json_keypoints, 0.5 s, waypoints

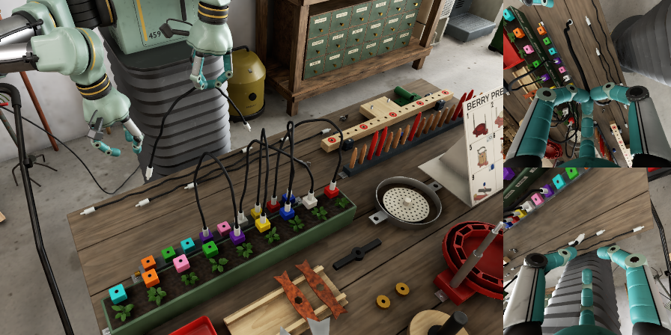R 424 -240 261, 1 15 -99, -84 -54 -8, 37, tips 0 -26 147, 23 13 147, -23 13 146. L 434 -41 355, 0 -20 -98, -100 -10 2, 1, tips 0 14 133, 5 -2 133, -6 -3 133. Base. Camera 1109 -311 802, -62 36 -70, 50 86 0
{"right": {"points": [423.8, -257.8, 380.0, 448.4, -224.9, 263.7, 400.6, -255.7, 258.8], "thumb": [0.0, -26.4, 146.6], "index": [22.9, 13.1, 146.6], "middle": [-23.2, 13.4, 146.2]}, "left": {"points": [433.6, -16.7, 472.1, 423.4, -42.1, 354.8, 444.2, -40.0, 354.4], "thumb": [0.0, 13.8, 133.1], "index": [4.8, -2.1, 132.8], "middle": [-5.7, -2.8, 133.3]}, "base": [0.0, 0.0, 0.000]}

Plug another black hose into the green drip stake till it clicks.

{"right": {"points": [429.6, -230.7, 333.4, 457.5, -196.8, 218.1, 408.7, -225.9, 211.9], "index": [22.7, 13.7, 146.6], "middle": [-23.3, 13.6, 146.1]}, "left": {"points": [433.9, -16.5, 472.0, 424.1, -41.9, 354.7, 444.0, -39.9, 354.3], "thumb": [0.0, 6.4, 128.6], "index": [-5.7, 2.9, 124.8], "middle": [5.3, 3.4, 125.0]}}
